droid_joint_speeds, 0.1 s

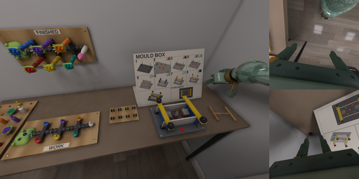R joints 92 93 -89 103 81 -54 49, 519 -570 115, 62 -17 -77, 26 97 0, 35. L joints 5 131 -47 140 89 -28 128, 251 436 35, 1 -2 -100, -99 13 -2, 110. Torso joints 244. Base. Head -14 43. Camera 187 -20 484, 71 -18 -68, -25 -97 0

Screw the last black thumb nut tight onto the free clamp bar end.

[-0.26, -0.43, -0.17, -0.87, -0.43, 1.09, -0.46, 0.68, 0.01, 0.00, -0.01, 0.00, -0.01, 0.01, 0.00, 0.00, 0.000, 0.000, 0.000, 0.00, 0.00, 0.00]
